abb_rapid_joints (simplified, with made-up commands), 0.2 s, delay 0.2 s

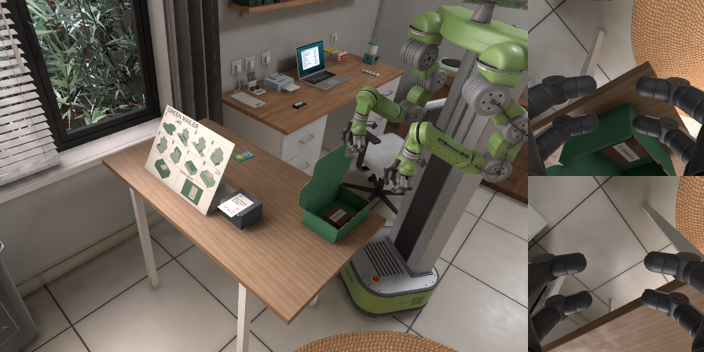R joints -15 -47 55 111 116 151 41, 315 -145 112, 9 1 -100, 0 100 1, 44, tips 19 -30 131, 18 30 130, -18 30 131, -18 -29 130. L joints -18 -56 44 128 125 138 55, 256 146 109, 14 1 -99, -1 100 1, 30, tips 19 23 131, 18 -23 131, -18 -23 131, -18 23 131. Torso joints 718. Base. Camera 1039 1082 953, -21 -77 -60, -98 21 7
T_ROB_R: MoveAbsJ [-14.5,-46.7,54.6,111.0,116.3,151.1,41.5], v10, fine, tool0;
T_ROB_R: g_MoveTo 44.1;
T_ROB_R: Set_thumb [18.6,-30.2,130.7];
T_ROB_R: Set_index [18.4,29.9,130.4];
T_ROB_R: Set_middle [-18.4,29.9,130.6];
T_ROB_R: Set_ring [-18.4,-29.4,130.2];
T_ROB_L: MoveAbsJ [-18.5,-56.3,43.7,127.9,124.7,138.0,55.2], v10, fine, tool0;
T_ROB_L: g_MoveTo 29.7;
T_ROB_L: Set_thumb [18.6,22.6,131.1];
T_ROB_L: Set_index [18.4,-23.1,130.6];
T_ROB_L: Set_middle [-18.4,-22.6,130.8];
T_ROB_L: Set_ring [-18.4,22.9,130.7];
Set_torso [717.8];
Set_base [0.0,0.0,0.0];

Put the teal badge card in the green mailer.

T_ROB_R: MoveAbsJ [-14.8,-46.8,54.7,111.1,116.0,151.1,41.7], v300, fine, tool0;
T_ROB_R: g_MoveTo 44.3;
T_ROB_R: Set_thumb [18.6,-30.7,131.0];
T_ROB_R: Set_index [18.4,29.5,130.4];
T_ROB_R: Set_middle [-18.4,29.7,131.0];
T_ROB_R: Set_ring [-18.4,-29.7,130.3];
T_ROB_L: MoveAbsJ [-18.6,-56.4,43.7,128.1,124.9,138.0,55.2], v150, fine, tool0;
T_ROB_L: g_MoveTo 29.9;
T_ROB_L: Set_thumb [18.6,22.6,131.2];
T_ROB_L: Set_index [18.4,-23.3,130.7];
T_ROB_L: Set_middle [-18.4,-23.5,130.7];
T_ROB_L: Set_ring [-18.4,23.2,130.8];
Set_base [49.4,-98.2,10.3];
